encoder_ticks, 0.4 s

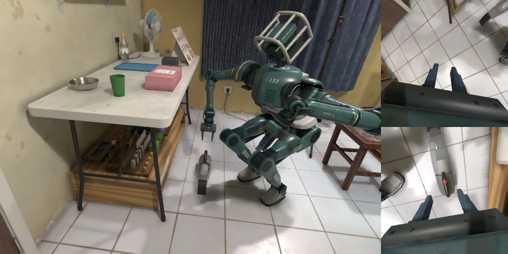R joints 42 74 -100 117 43 -51 7, 238 -335 304, 1 -1 -100, 82 -57 1, 60. L joints 130 85 -119 123 94 -73 -43, 417 329 668, 37 -20 -91, -92 -19 -34, 30. Torso joints 18. Base. Camera 1038 859 1153, -42 -78 -47, -89 46 4
2530,2890,909,3379,2540,1469,2124,60,3528,3010,693,3444,3122,1222,1558,30,18,0,0,2048

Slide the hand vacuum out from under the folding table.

done
